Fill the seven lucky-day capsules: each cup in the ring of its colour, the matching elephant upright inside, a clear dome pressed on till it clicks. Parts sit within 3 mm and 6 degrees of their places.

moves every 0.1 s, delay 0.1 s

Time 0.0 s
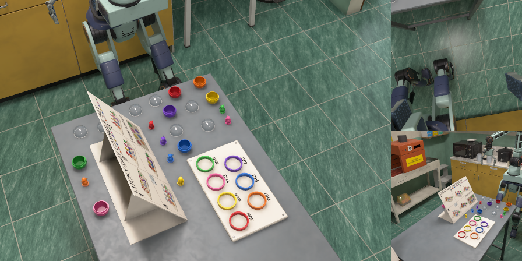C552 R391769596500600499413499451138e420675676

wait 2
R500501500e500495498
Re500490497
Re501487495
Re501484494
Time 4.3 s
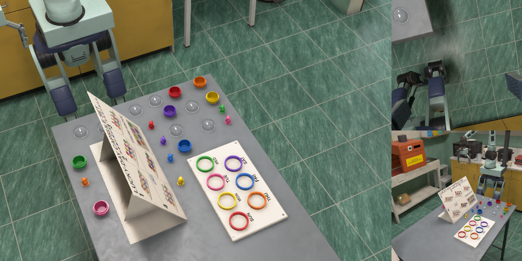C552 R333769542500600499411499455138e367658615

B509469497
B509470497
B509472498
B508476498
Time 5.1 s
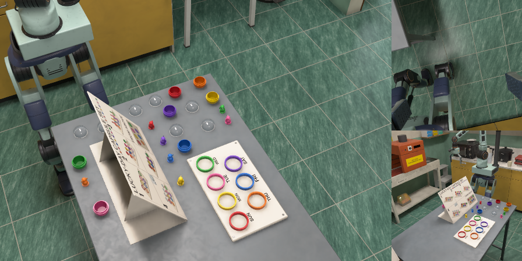C552 R316769528500600499410499457138e351658599

B503490499
B501494500
hold
hold
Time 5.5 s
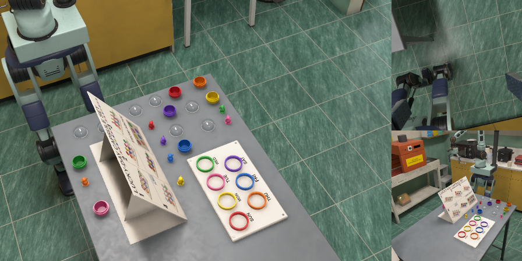C552 R314769526500600499410500457138e348658597

hold
hold
hold
R509505495500498499460
R520512489499495499460
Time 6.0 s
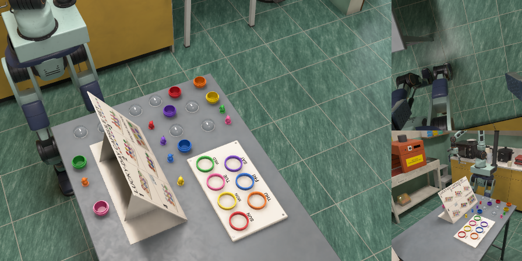C552 R316770526500600499410500456137e349658596

R530518483499490499460
R536521480498487499460
R540523477497484498460
R541524476496481497466
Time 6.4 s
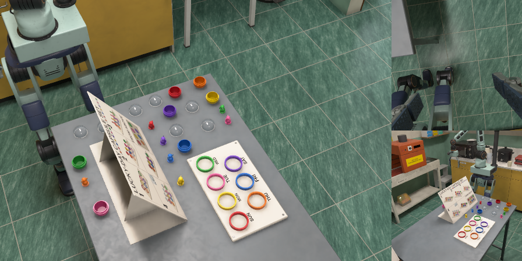C552 R329777518502600497418500442095e351658588

R541524477496479496500
R542524477497477496500
R542524477497476496500
R541524476497476495500
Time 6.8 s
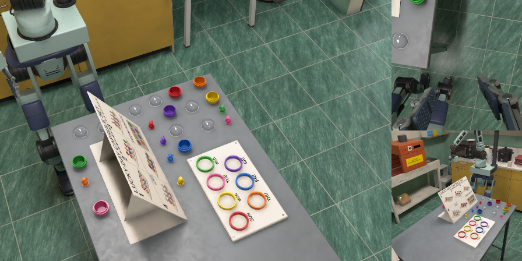C552 R347788508508600495442501419068e355661574

R541524476497476494500
R541524476497476494500
R541524477498476495500
R542525476498477495500
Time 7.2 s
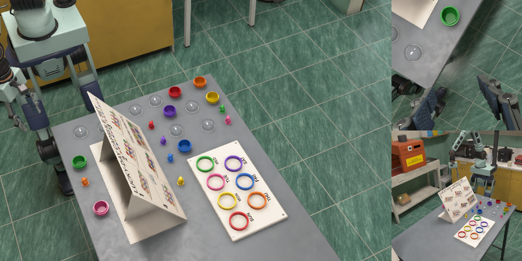C552 R368801496517599498480501402068e358668558

R542524476498479494500
R541524477499480495500
R538523478499484496500
R535521479499487496500
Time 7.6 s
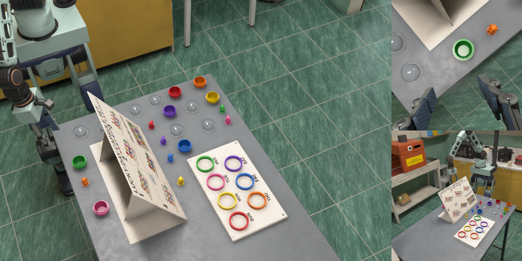C552 R386811486523597503509501400068e362678542

R528516484499491497500
R520512488499495498500
R510506494499498499500
R502502498
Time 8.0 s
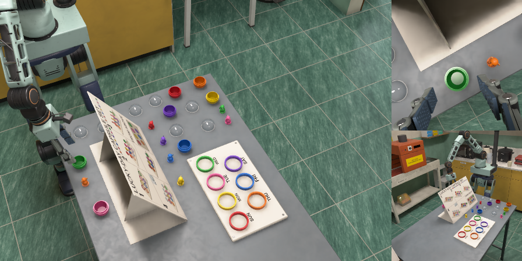C552 R395817481525597505519501402068e364685535

hold
R500500500500500500500
hold
R500501500
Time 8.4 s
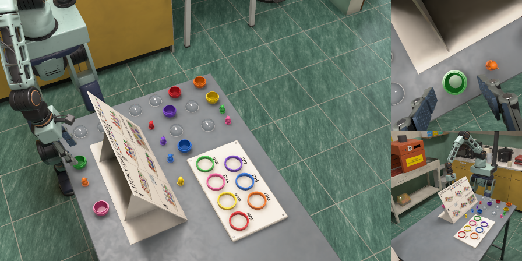C552 R395817481525597505519500402068e364685535

R502508502
R504516504
R505523505
R505525504
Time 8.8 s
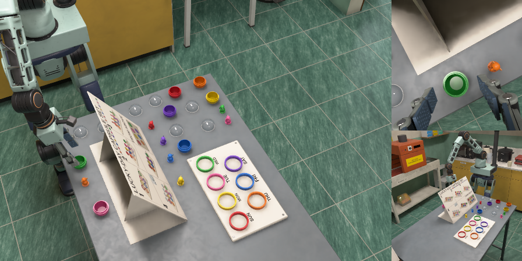C552 R396822482525597505519500402068e365688532

R503522502
R501516500
R500510499
R500507500e503504497
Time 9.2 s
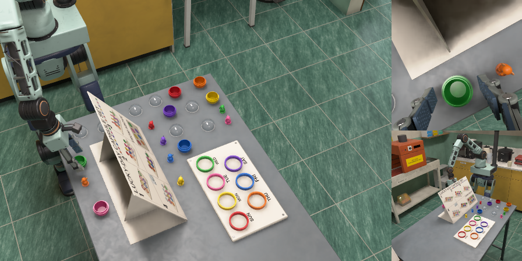C552 R397831482525597505519500402068e365693528

R500504500
hold
hold
R499499500500500500473
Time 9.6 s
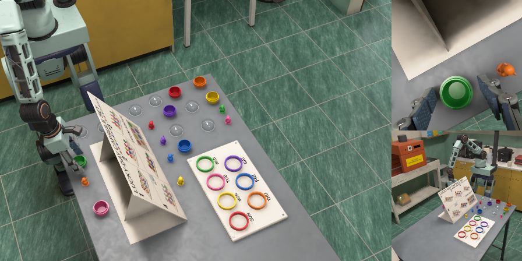C552 R397832482525597505519500402068e366693528

hold
R500500500
hold
hold
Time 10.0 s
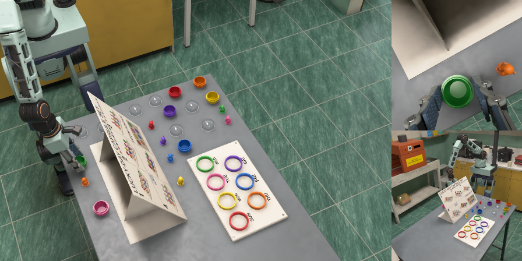C552 R397832482525597505519500402048e366693528

hold
hold
hold
R500488501500500500490
R498475503
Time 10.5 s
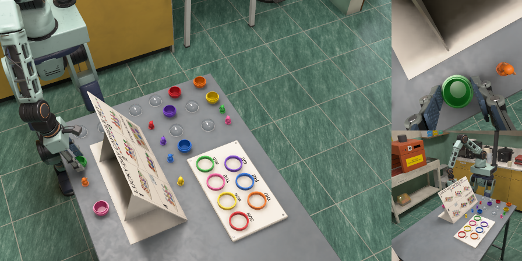C552 R397830482525597505519500402047e366692529

R491467513500502500500
R484465527500503500500
R481467541500504500500
R483471551501506500500
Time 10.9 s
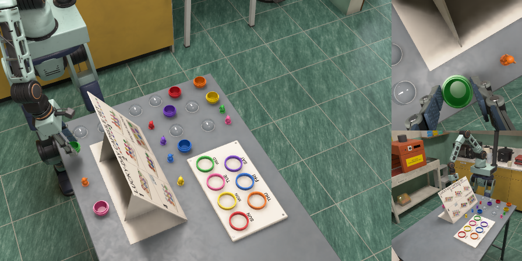C552 R390814497526597502513499401046e361677543

R493478556501507500500
R506482558501506501500
R523486555502507501500
R537489549502508500500
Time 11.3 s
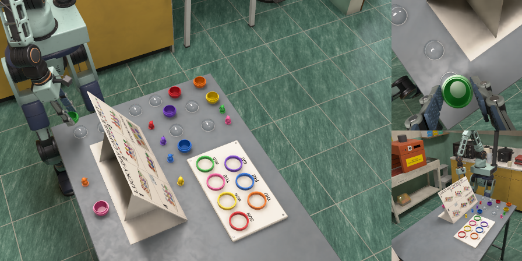C552 R394807518526597500503499400046e360665563

R546493540501508500500
R552495534501509500500
R558498526501509500500
R561499518500510500500
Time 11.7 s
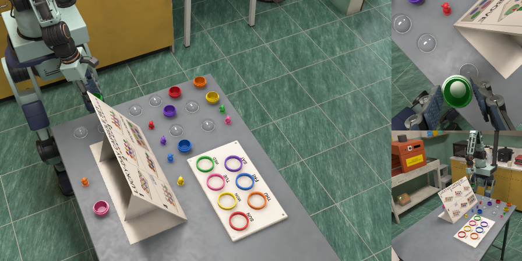C552 R416804533525597497490500401046e369663572

R563501509500510499500e536508505
R563502500500510499500
R561504488500510499500
R559506479500510499500
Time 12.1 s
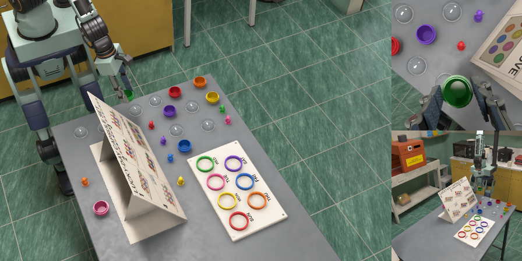C552 R447806532524597493473500404046e387668573

R555508470500510499500
R551509462500510499500
R547509457499509499500
R545509454499509499500
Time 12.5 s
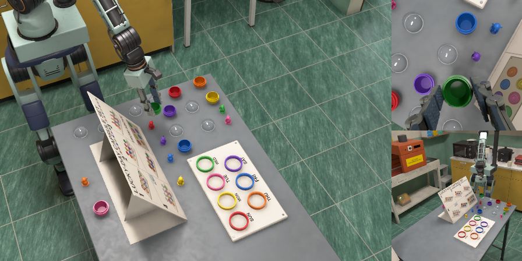C552 R469809515522597490459500409046e405681568

R543510453499508499500
R542510452499508499500e530542481
R542510451499508498500e528547480
R542510454499506498500
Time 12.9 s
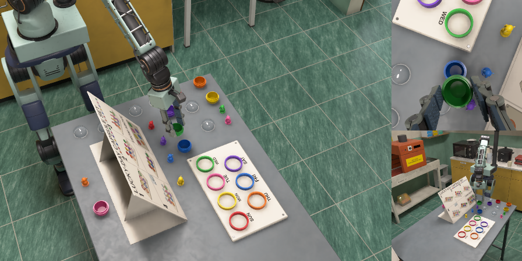C552 R486813497521597488450500413046e419700560

R538510460499505499500
R535508465499504499500
R529506474499503498500
R521505481
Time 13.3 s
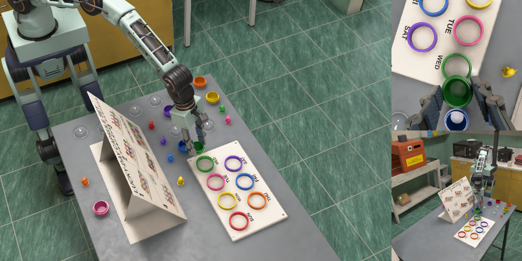C552 R502816483520597486445499417046e425724551

R511503490500501499500
hold
hold
hold
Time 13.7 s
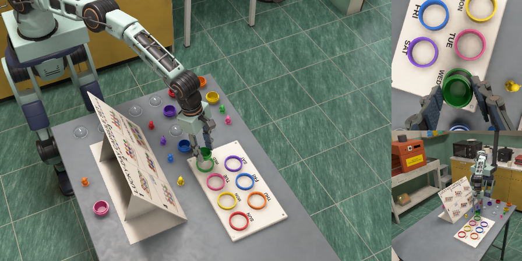C552 R505817481521597486444500417046e426731548

R501510498
R502520498
R501523499
R501517500
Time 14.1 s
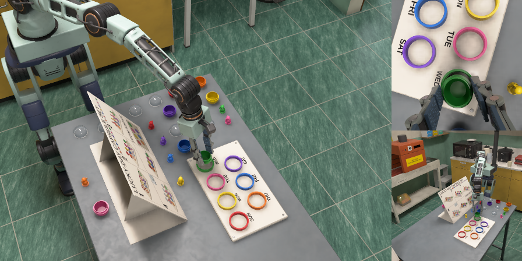C552 R505824481521597486444500417046e426737547

R500511500
R500508500500500499500
R500504500
R500501500500500500513
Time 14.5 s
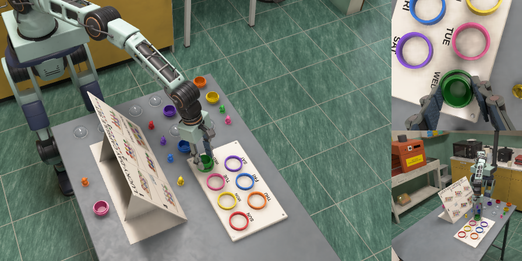C552 R505828481522597486444500417046e426738547

hold
hold
hold
R500500500
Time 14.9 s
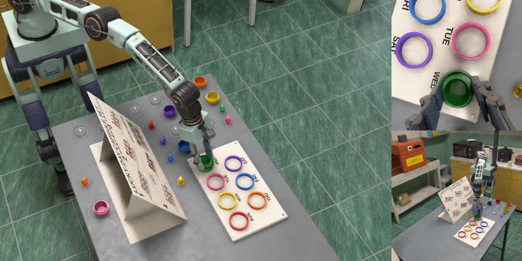C552 R505828481521597486444500417057e426739547

hold
hold
hold
R500488500
R498473499
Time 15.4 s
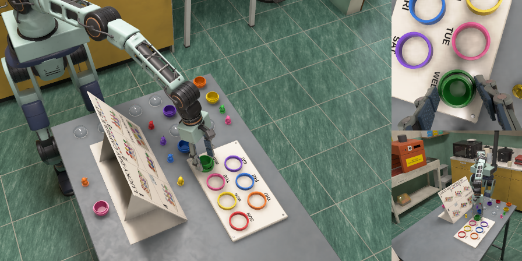C552 R505827481521597486444500417060e426737547

R490460496500498500500
R482453492500496501508
R473449489501494501500
R466448487501493501500
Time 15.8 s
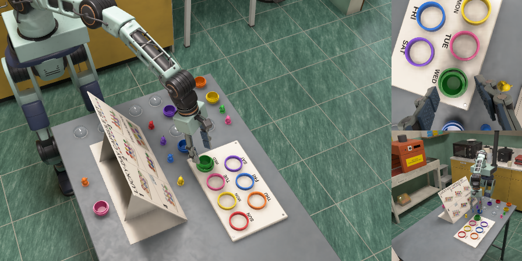C552 R500809478522597487448500415066e421720547

R462449484501493501500
R460451483501492502500
R458454482501491502500e477474494
R455456481501491502500e477478493
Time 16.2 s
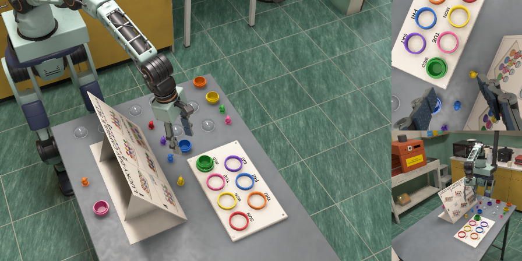C552 R480784470522597490460500408068e410704545

R453459481501490502500e476482490
R452462480501490502500
R450465478501490502500
R448469478501489502500
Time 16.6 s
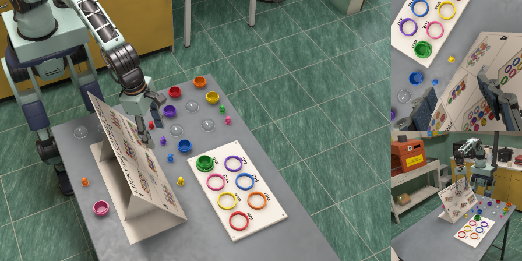C552 R459767462521598494474500403068e399697541

R445475476501489502500
R443483475501489502500
R445499474500490502500
R449516473500490502500
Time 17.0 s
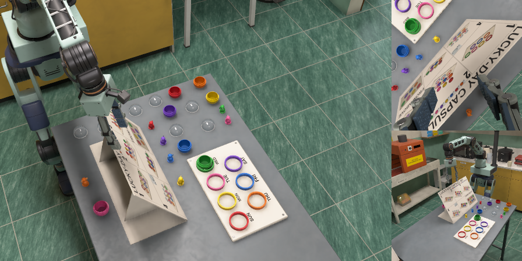C552 R437759452519598498489500401068e387696533

R461536476500490502500
R474552479500491502500
R486560485500491502500
R493564488499492502500
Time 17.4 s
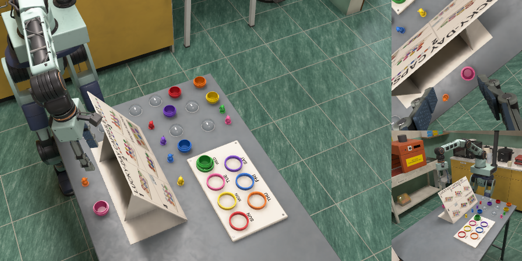C552 R421777442516599501504500400068e383707524

R499564490499493502500
R502563492499493501500
R504556492499494501500
R505547494499496501500
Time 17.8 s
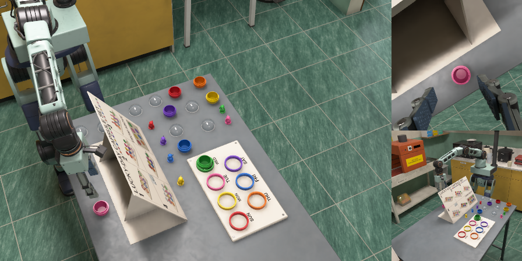C552 R421805438514599503515501401068e385723518

R505537496499498500500
R503527497499499500500
R501513498
R501504499
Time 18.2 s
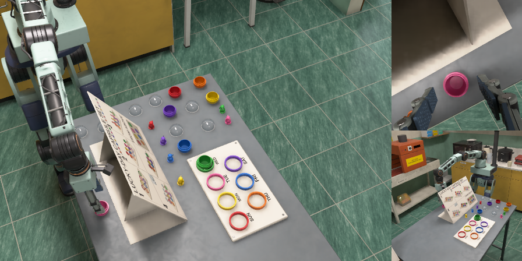C552 R422820437512599503519500402068e386732516

hold
hold
R498513503
R496524506
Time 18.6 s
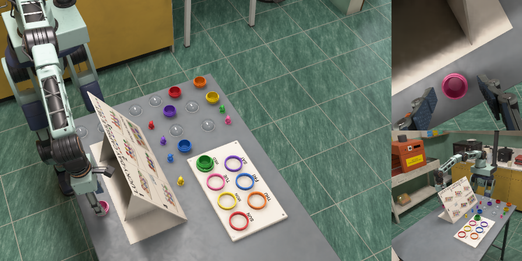C552 R423821436513599502519500402068e386732516

R496524505e503503499
R498515501e503506499
R500510500e503507499
R500508500
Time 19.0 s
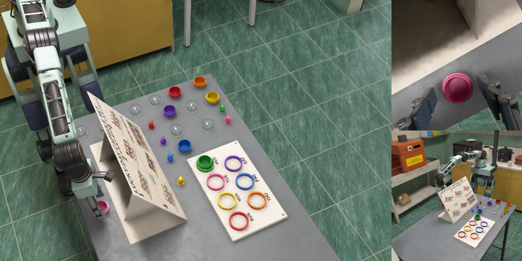C552 R421830438513599502519500402068e387734516

hold
hold
hold
R500500500500499500474
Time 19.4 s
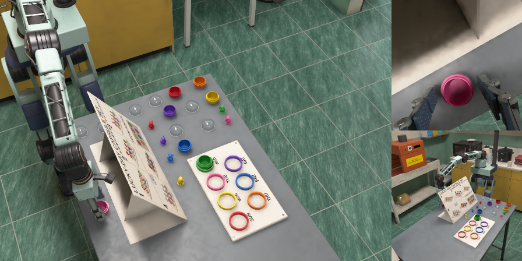C552 R421831438513599502519500402068e387735516

hold
hold
hold
hold
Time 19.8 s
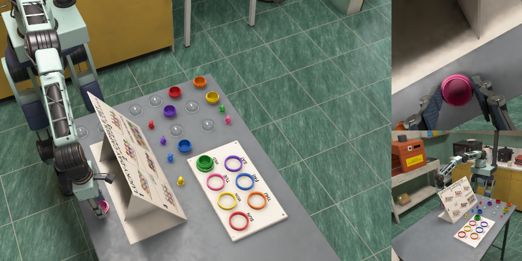C552 R421831438513599502519500402047e387735516

hold
hold
R500500500500501500492
hold
hold
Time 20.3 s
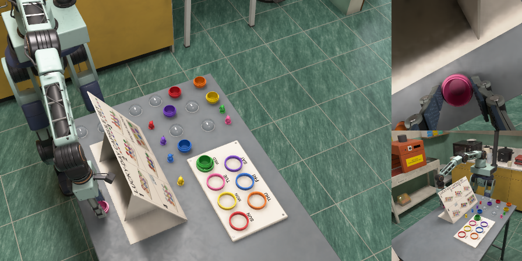C552 R421831438513599502519500402046e387734516

hold
hold
R500488500
R500474500
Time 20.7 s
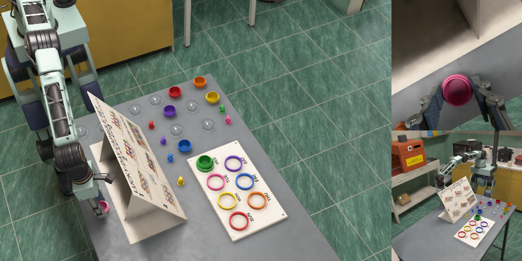C552 R421830438513599502519500402046e387733516

R498460502
R496452506501499500500
R495443508
R494440511
